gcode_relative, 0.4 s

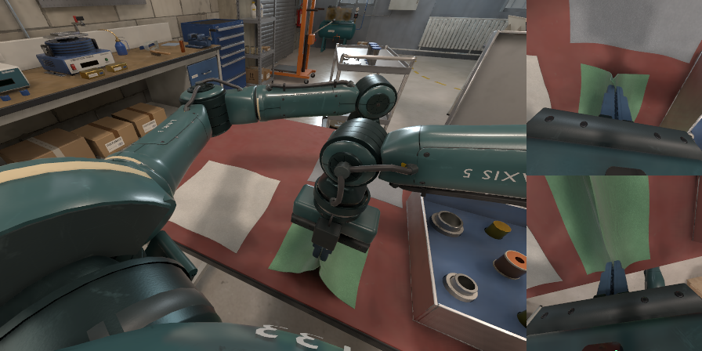R 309 121 72, 1 0 -100, 25 -97 0, 2. L 495 175 72, 0 0 -100, 24 -97 0, 2. Base. Head 43 40. Camera 91 58 415, 56 52 -64, 68 -73 0

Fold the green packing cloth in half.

T1 G91 G1 X-0.3 Y-0.1 Z7.1 A0.0 B0.0 C0.0 S3.1
T2 G91 G1 X0.0 Y1.3 Z6.5 A0.3 B0.2 C0.0 S3.1
